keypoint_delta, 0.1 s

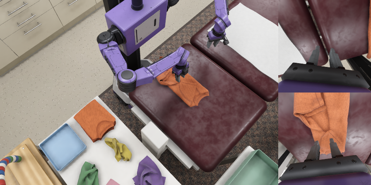R 213 1152 595, 12 98 -13, 74 0 68, 35. L 434 1142 827, -1 100 0, -98 -1 -22, 35. Base. Camera 2024, -3 92 40, 100 4 0

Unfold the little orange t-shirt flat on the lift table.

R500501500501499499500499500 L500500500500501501500500500
